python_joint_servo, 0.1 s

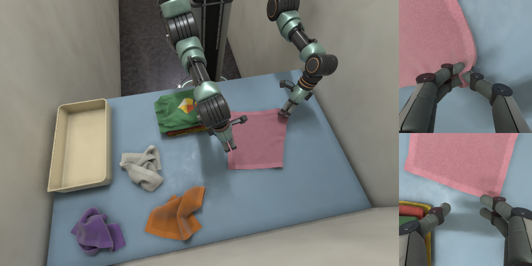R joints 30 -8 67 9 -96 0, 573 -107 113, 0 27 -96, 100 9 2, 45, tips 0 -32 146, 12 30 147, -12 31 147. L joints 6 -1 91 11 -87 -46, 489 183 53, 16 -21 -96, -67 69 -26, 0, tips 0 4 145, 12 -9 148, -12 -10 146. Torso joints 801. Base. Camera 804 -262 760, -39 9 -92, 22 97 0
right.servo_j([0.523, -0.142, 1.168, 0.153, -1.673, -0.004])
right.gripper.move(0.045)
right.move_thumb(0.000, -0.032, 0.146)
right.move_index(0.012, 0.030, 0.147)
right.move_middle(-0.012, 0.031, 0.147)
left.servo_j([0.099, -0.019, 1.584, 0.190, -1.514, -0.802])
left.gripper.move(0.000)
left.move_thumb(0.000, 0.004, 0.145)
left.move_index(0.012, -0.009, 0.148)
left.move_middle(-0.012, -0.010, 0.146)
torso.move(0.801)
base.move(0.000, 0.000, 0.000)

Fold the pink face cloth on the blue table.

right.servo_j([0.541, -0.157, 1.135, 0.125, -1.674, -0.158])
right.gripper.move(0.046)
right.move_thumb(0.000, -0.032, 0.145)
right.move_index(0.012, 0.031, 0.147)
left.servo_j([0.076, -0.002, 1.604, 0.229, -1.478, -0.808])
left.move_thumb(0.000, -0.025, 0.125)
left.move_index(0.012, 0.018, 0.133)
left.move_middle(-0.012, 0.012, 0.135)
